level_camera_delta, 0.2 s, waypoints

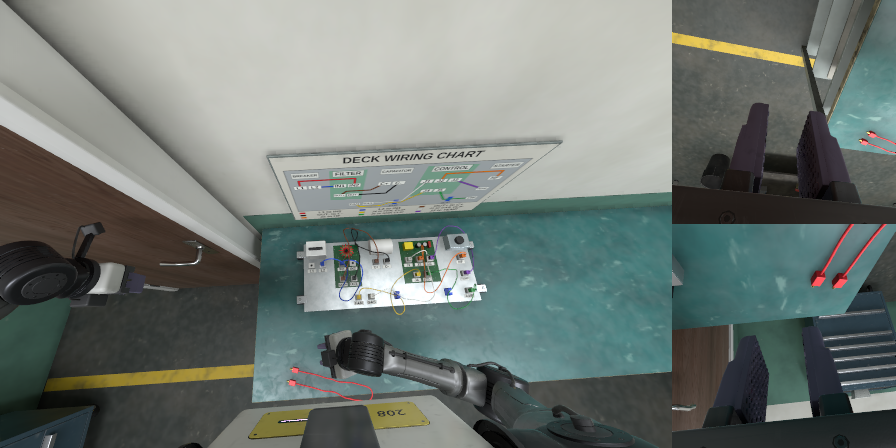R -26 702 -107, -53 84 -12, 21 0 -98, 28. L -458 514 56, 0 100 0, 100 0 7, 24. Base. Head -4 69. Camera 852, 0 93 36, 100 0 0

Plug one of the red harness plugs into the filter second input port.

R472514452498526523500 L500500500 B500500500
